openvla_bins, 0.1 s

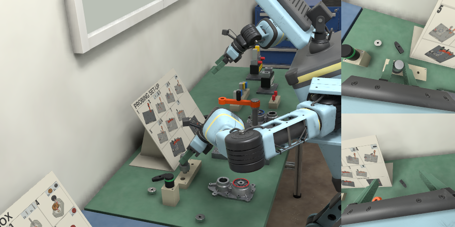R 204 -209 2013, -66 60 46, 23 -42 88, 110. L 49 158 1597, -54 65 53, 34 -41 85, 26. Base. Camera 902, -8 -91 -41

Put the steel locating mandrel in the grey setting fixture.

128 128 128 128 128 128 255 138 122 137 129 140 134 33 128 128 128
